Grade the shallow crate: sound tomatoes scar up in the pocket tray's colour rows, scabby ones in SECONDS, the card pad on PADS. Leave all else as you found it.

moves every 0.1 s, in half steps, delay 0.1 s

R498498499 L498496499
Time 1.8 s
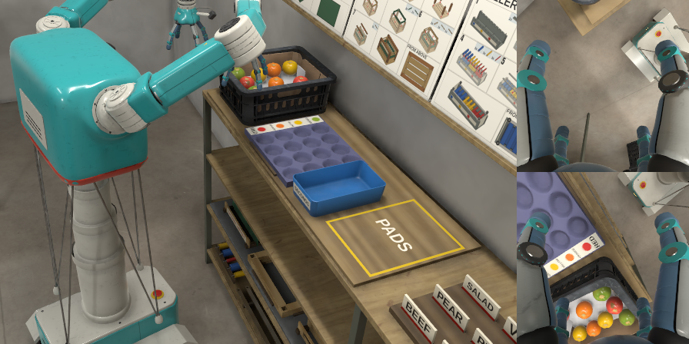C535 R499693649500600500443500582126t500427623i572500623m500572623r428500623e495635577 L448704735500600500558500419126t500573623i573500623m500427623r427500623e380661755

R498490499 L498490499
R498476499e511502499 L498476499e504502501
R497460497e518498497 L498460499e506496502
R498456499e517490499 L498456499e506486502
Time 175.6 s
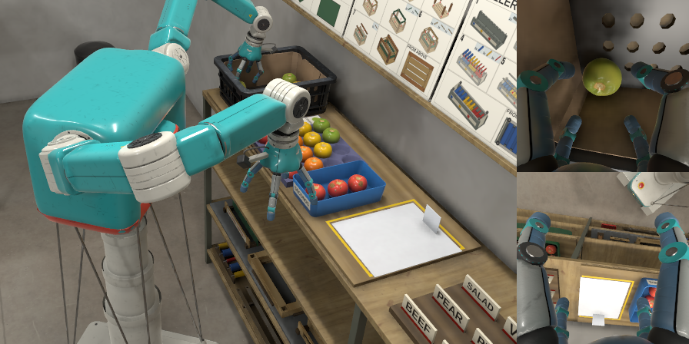C535 R518682493500600500524500597126t500427623i572500623m500572623r428500623e465634446 L496729728475597506589526463077t500545623i545500623m500454623r454500623e454639699

L489542504t500495500i495500500m500505500r505500500
L490540505t500495500i495500500m500505500r505500500
L492532503t500496500i495500500m500505500r505500500
L493522502t500495500i495500500m500505500r505500500
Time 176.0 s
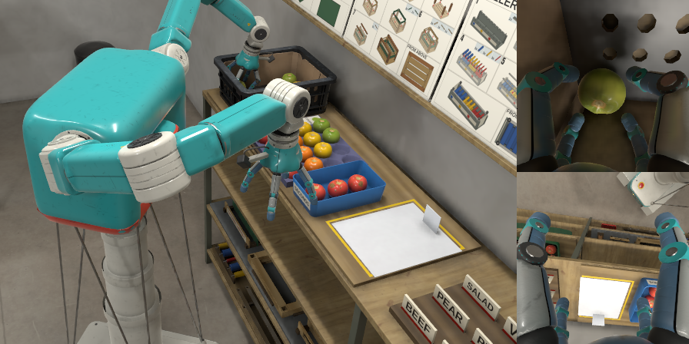C535 R518682493499600500524500597126t500427623i572500623m500572623r428500623e465634446 L494738729475597506589526463063t500538623i539500623m500461623r461500623e456642700

L496510502t500496500i495500500m500505500r505500500
L497502500t500496500i495500500m500505500r504500500
Lt500496500i495500500m500505500r504500500
Lt500496500i495500500m500505500r504500500
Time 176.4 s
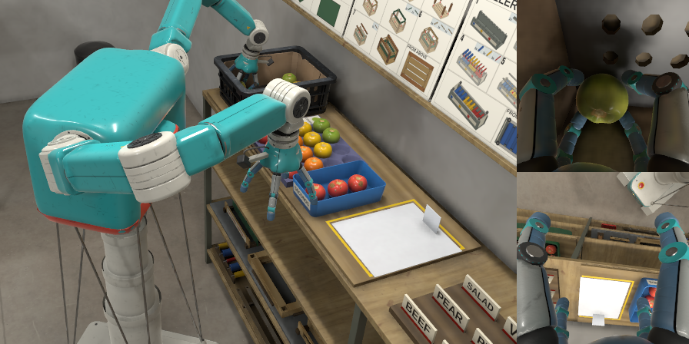C535 R518682493499600500524500597126t500427623i572500623m500572623r428500623e465634446 L493739729475597506589526463053t500533623i533500623m500466623r466500623e457642700

Lt500496500i495500500m500499500r504500500
Lt500496500i500500501r499500500
Lt500499500i498500499m500503499r502500500
Lt500497499i492500497m500509498r508500498
Lt500493498i486500496m500514497r514500497
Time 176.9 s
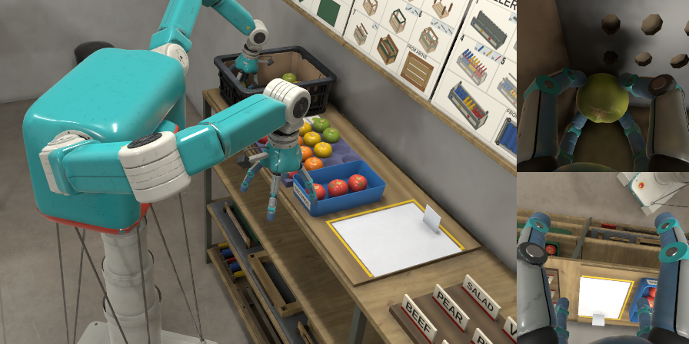C535 R518682493499600500524500597126t500427623i572500623m500572623r428500623e465634446 L493739729475597506589526463050t500531623i531500623m500466623r467500623e457642700

Lt500491497i486500496m500514496r515500496
L500494500
L504476498
L508454497t500493498
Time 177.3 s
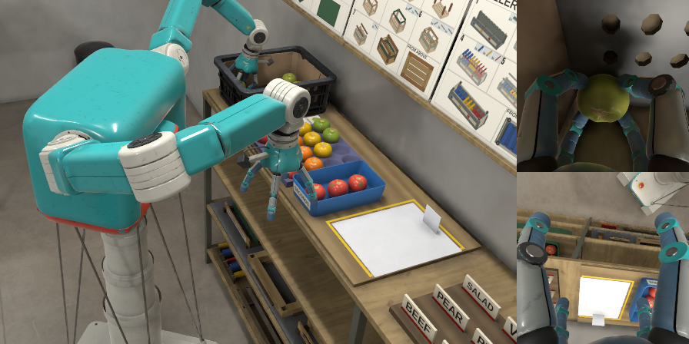C535 R518682493499600500524500597126t500427623i572500623m500572623r428500623e465634446 L494738729475597506589526463047t500529622i530500623m500468623r468500623e456641700

L512430492500504500500
L519414487498510499500
L527406478497518497500e472478492
L536408468497524497500
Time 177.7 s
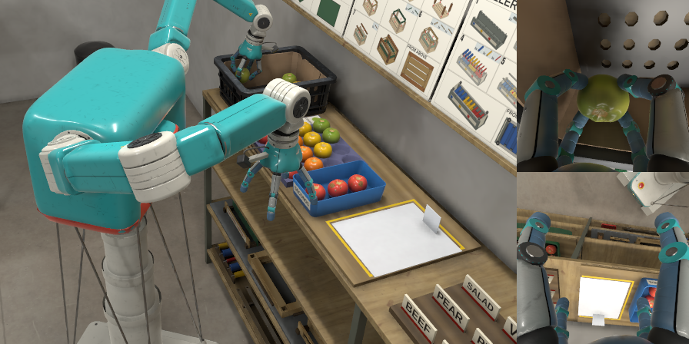C535 R518682493500600500524500597126t500427623i572500623m500572623r428500623e465634446 L499718725477597507586524454047t500529622i530500623m500468623r468500623e451636698

L545418454498526496500
L552430442497528497500
L559446432497530497500
L564462426495532496500
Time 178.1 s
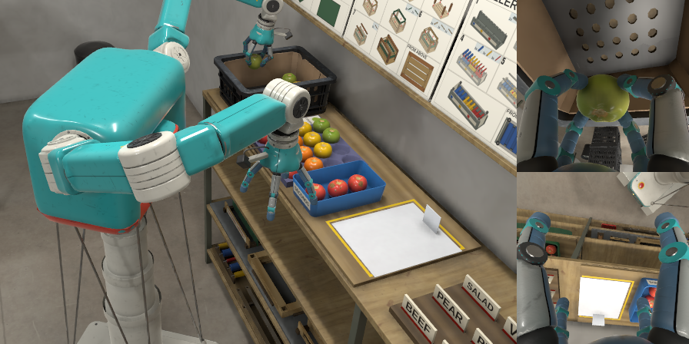C535 R518682493500600500524500597126t500427623i572500623m500572623r428500623e465634446 L510706713480598510576521438047t500529622i530500623m500468623r468500623e451635698

L565474421495534496500
L565486419497534497500
L565492419498534496500
L565492416498536496500
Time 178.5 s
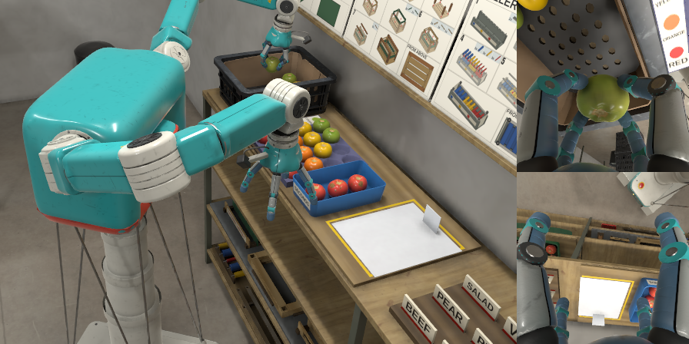C535 R518682493500600500524500597126t500427623i572500623m500572623r428500623e465634446 L525703696486598512558518420047t500529622i530500623m500468623r468500623e461643700

L565492416500536497500
L565494419500536497500
L565494419500536497500
L565492416500536497500
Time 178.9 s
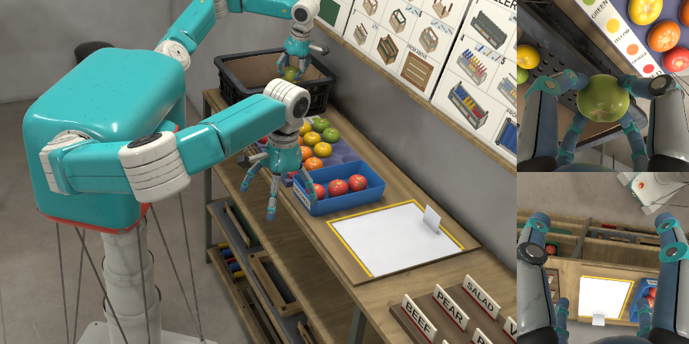C535 R518682493500600500524500597126t500427623i572500623m500572623r428500623e465634446 L541702675492599515531517406047t500530622i529500623m500469622r469500623e478655698

L565492416500536497500e585540462
L565494416501536498500i490501497r513501496e579524454
L563496417501536498500i490501497m499510498r513501496e575506446
L563500417503534497500i490502497m499510498r513501496e573500439
